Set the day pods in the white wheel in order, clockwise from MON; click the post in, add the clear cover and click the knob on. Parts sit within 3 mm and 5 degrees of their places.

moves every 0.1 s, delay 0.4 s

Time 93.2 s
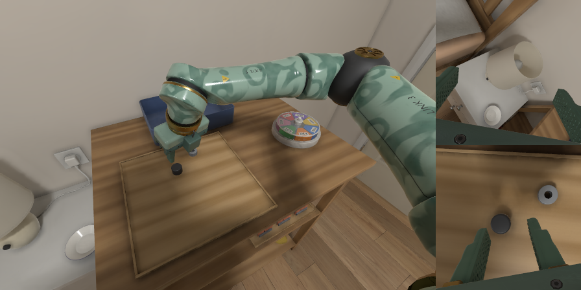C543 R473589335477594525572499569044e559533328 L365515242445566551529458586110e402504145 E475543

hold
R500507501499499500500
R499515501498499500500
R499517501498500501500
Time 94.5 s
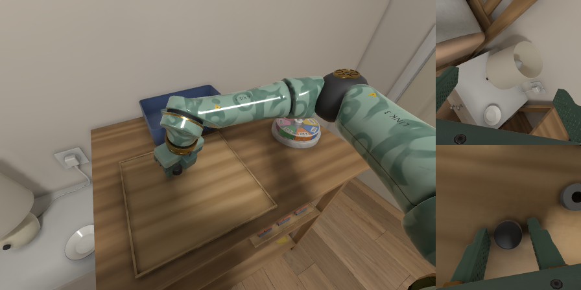C543 R470601335475594523570502571044e556541328 L365515242445566551529458586110e402504145 E475543

R501495500
R501486500
R505474502500502499500
R513463506500505499500
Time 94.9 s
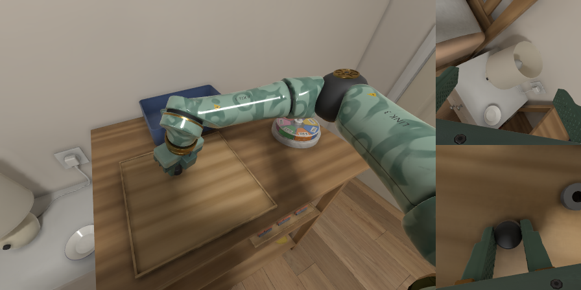C543 R470601335475594523570502571029e556541328 L365515242445566551529458586110e402504145 E475543

R526461512500508499500
R541467518500511499500
R550477523500513499500
R555485525500514499500
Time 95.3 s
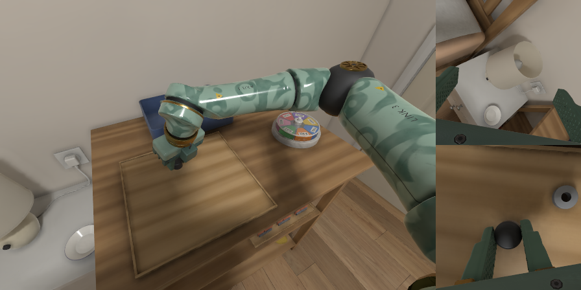C543 R472594335476594523572501570029e556538328 L365515242445566551529458586110e402504145 E475543

R557491526500515499500
R557495526500516499500
R558499526500516499500
R558500526500517500500
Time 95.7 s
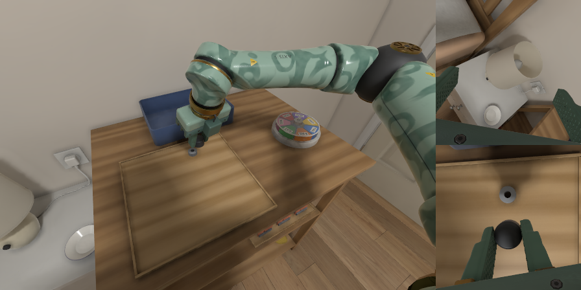C543 R489581344481594527582501557029e570530327 L365515242445566551529458586110e402504145 E475543

R558500527501517500500
R557499526501516500500
R557499526501516499500
R557500526501515499500e523500483
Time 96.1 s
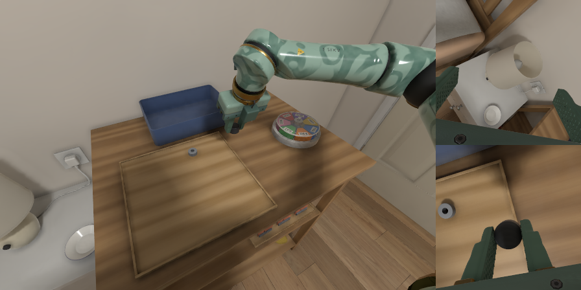C543 R514579355488594530593500537029e588530321 L365515242445566551529458586110e402504145 E475543

R556501525501514499500
R555502524501513499500
R550504523501511499500
R541505519502508499500
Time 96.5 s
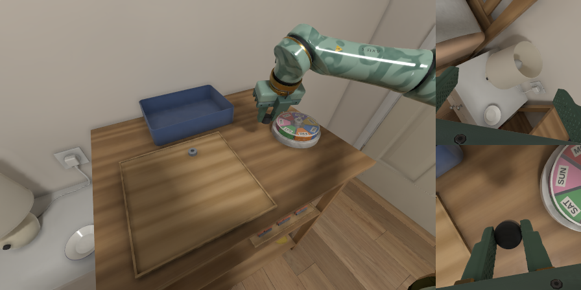C543 R538579366495594533599500513029e602533313 L365515242445566551529458586110e402504145 E475543

R531505514502506499500
R519506508
R510505504500502500500
hold
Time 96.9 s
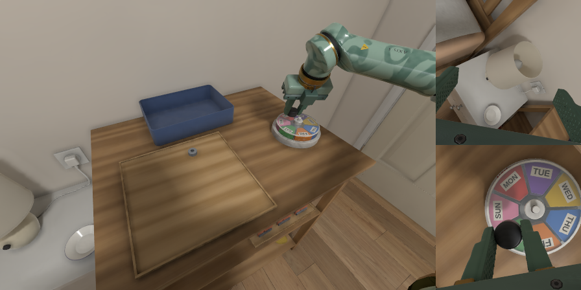C543 R560581376502594534600500496029e610534306 L365515242445566551529458586110e402504145 E475543

hold
hold
R500500500
hold
